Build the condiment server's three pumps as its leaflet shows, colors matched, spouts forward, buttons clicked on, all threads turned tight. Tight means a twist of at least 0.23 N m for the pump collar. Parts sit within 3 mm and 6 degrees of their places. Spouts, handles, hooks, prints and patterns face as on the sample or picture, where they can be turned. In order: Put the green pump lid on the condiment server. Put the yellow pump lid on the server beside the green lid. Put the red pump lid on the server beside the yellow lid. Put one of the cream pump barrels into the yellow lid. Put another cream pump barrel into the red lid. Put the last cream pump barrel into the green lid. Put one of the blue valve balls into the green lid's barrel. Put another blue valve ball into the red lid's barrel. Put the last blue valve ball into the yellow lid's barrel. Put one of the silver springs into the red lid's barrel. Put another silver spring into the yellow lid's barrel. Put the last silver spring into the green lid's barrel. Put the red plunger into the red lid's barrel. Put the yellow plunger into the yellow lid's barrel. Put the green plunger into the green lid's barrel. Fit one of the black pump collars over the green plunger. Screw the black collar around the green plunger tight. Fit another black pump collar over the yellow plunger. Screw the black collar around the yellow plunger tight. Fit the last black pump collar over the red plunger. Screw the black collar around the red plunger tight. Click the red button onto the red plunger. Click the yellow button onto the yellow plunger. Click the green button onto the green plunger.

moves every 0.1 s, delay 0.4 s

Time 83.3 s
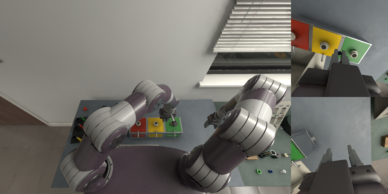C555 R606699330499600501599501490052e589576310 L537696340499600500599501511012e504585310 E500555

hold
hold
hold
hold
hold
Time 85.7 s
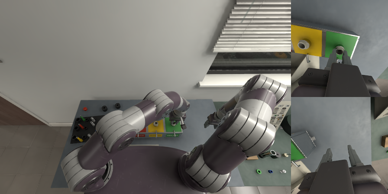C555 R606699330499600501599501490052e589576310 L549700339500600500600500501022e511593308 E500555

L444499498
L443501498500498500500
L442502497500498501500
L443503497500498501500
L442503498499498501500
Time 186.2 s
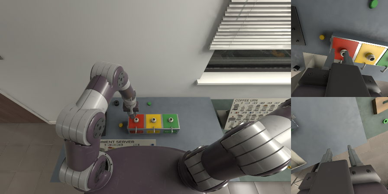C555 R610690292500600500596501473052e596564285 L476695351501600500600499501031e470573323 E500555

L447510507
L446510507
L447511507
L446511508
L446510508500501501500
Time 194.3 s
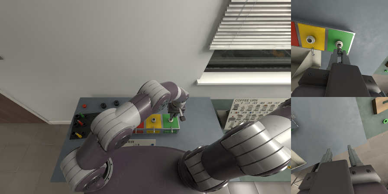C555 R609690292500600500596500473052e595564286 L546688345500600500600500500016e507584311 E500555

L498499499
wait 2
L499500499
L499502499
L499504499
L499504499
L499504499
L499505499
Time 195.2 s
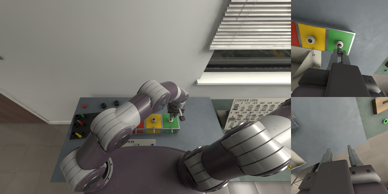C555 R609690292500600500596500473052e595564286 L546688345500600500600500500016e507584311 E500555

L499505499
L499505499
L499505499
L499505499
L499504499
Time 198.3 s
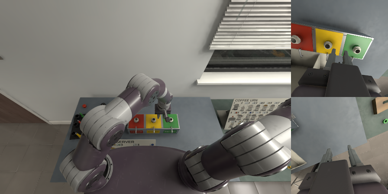C555 R609690292500600500596500473052e595564286 L524693346501600500600499500026e498580314 E500555

L441503500
L442503500
L441502500
L441502500
L442502501
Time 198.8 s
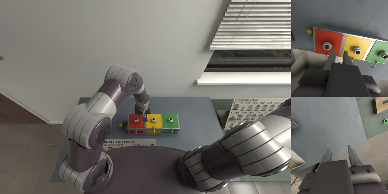C555 R609690292500600500596501473052e596564285 L494694346501600500600499500026e482574319 E500555

L443503500
L442502500
L442502500
L442503500
L441503501
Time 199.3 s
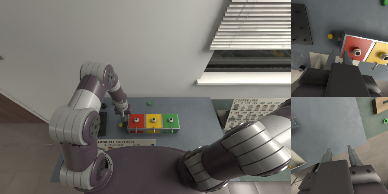C555 R610690292500600500596501473052e596564285 L464695347501600500600499500026e462573323 E500555

L441502501
L442502500
L442502500500500500500
L441503501
L442503502
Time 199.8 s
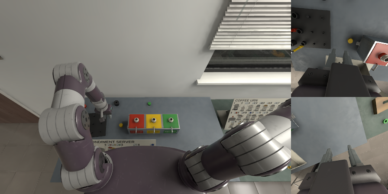C555 R610690292500600500596501473052e596564285 L436697347501600500600499500026e441574323 E500555

L442503501
L441503501
L443505501
L449512500
L459518500
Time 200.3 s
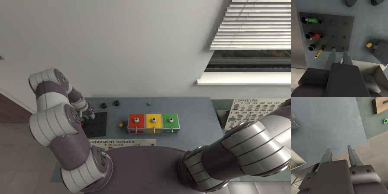C555 R610690292500600500596500473052e596564285 L403698348501600500600499500026e421579320 E500555

L474519500
L488515500
L497508500
hold
hold
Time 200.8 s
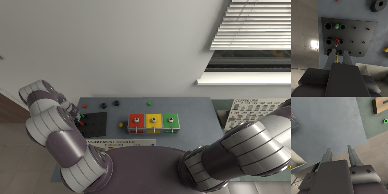C555 R610690292500600500596500473052e597564285 L378705348501600500600499500026e406590317 E500555

hold
hold
hold
hold
L501499499
hold
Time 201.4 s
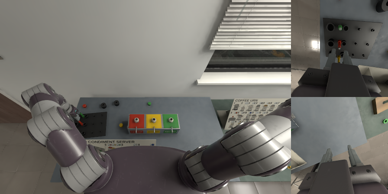C555 R610690292500600500596500473052e596564286 L376708349500600500600500500026e404595317 E500555

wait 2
L501504499
L501509499
L500516500
L500521500
L500524499
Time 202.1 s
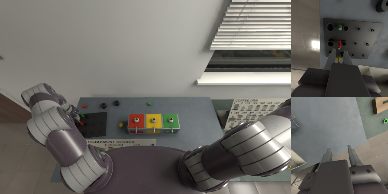C555 R610690292500600500596500473052e596564285 L376708349500600500600500500026e404595317 E500555

L500523499
L500518499
L500511500
L500505499
L500501499
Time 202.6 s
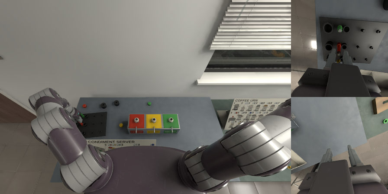C555 R610690292500600500596500473052e596564285 L377719349501600500600499500026e403604318 E500555

hold
L500499499501500500481
hold
hold
hold
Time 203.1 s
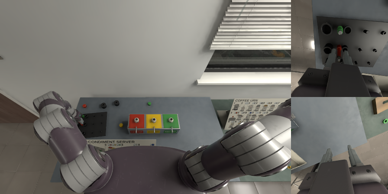C555 R610690292500600500596500473052e596564285 L376723349500600500600500500026e403609318 E500555

hold
L500499499500500500497
L500499499500500500497
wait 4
L501493499
L501486499
L502479499
L507474499
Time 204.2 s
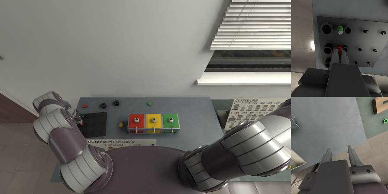C555 R610690292500600500596500473052e596564285 L376723349500600500600500500010e403609318 E500555

L521474499
L535477498
L545480497499500500500
L550482497
L554483497
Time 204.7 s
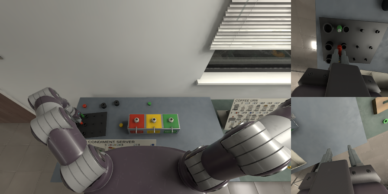C555 R610690292500600500596500473052e597564285 L377717349500600501600500500010e404601318 E500555

L554483497
L553484497
L553484497
L554484497
L553484497
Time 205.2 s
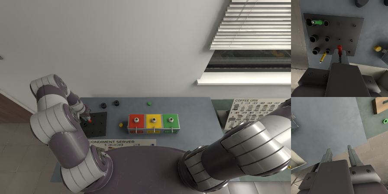C555 R610690292500600500596500473052e596564285 L398706348499600500600501500010e417585321 E500555

L552484497
L553484497
L553484497
L553484497
L553484497
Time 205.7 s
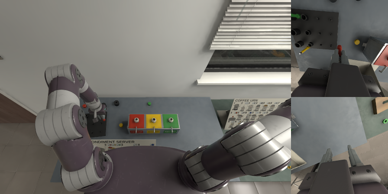C555 R610690292500600500596500473052e596564285 L429697347499600500600501500010e436574322 E500555

L553484497
L553485497
L552488498
L546496499500500499500
L536505499
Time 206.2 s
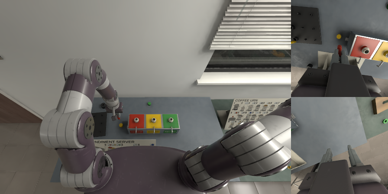C555 R610690292500600500596500473052e596564286 L455689346499600500600501500010e456566319 E500555

L522510499
L510511499
L502508499
hold
hold
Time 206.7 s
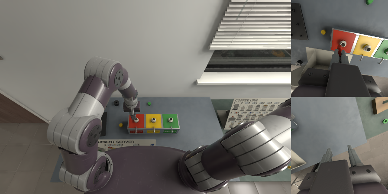C555 R610690292500600500596500473052e596564286 L483684345499600500600501500010e472565316 E500555

hold
L499500500
L499502500
L498504500
L498505499
L499505499
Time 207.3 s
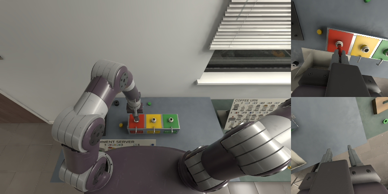C555 R610690292500600500596500473052e596564286 L486688345500600500600500500010e474567317 E500555

L499505499
L499505499
L500506499
L500505500
L499505499
